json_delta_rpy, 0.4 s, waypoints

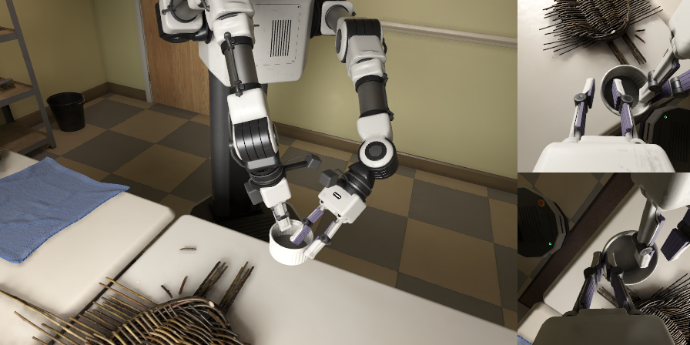R 637 -140 117, 0 32 -95, 100 -1 0, 6. L 715 -127 122, 16 -72 -67, -97 -22 0, 30. Camera 1154 -412 628, -77 31 -56, 35 94 4

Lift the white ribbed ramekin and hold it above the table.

{"right": {"position": {"x": -0.1, "y": 0.0, "z": 0.7}, "rotation": {"roll": 0.0, "pitch": -0.1, "yaw": 0.0}, "grip": 0.00}, "left": {"position": {"x": -0.2, "y": -0.6, "z": -3.8}, "rotation": {"roll": 0.0, "pitch": -0.1, "yaw": 0.1}}}
